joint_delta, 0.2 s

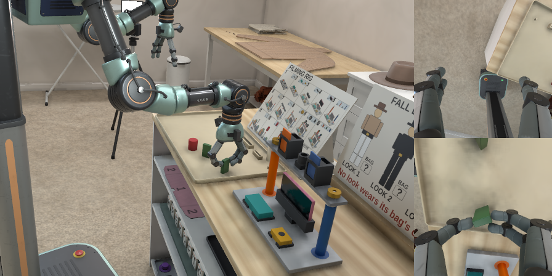R joints 5 24 83 23 -88 3, 441 -394 33, 0 0 -100, 99 -10 0, 24, tips 0 -23 130, 12 20 130, -12 15 130. L joints 32 -8 83 -7 -115 91, 566 182 217, 0 0 -100, 0 -100 0, 126, tips 0 75 145, 12 -74 147, -12 -74 147. Torso joints 846. Base. Camera -344 -1259 643, 57 71 -41, 80 -60 8

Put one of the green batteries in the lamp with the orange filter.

R500500500500500500499t500499500i500500500m500495500 B500500500
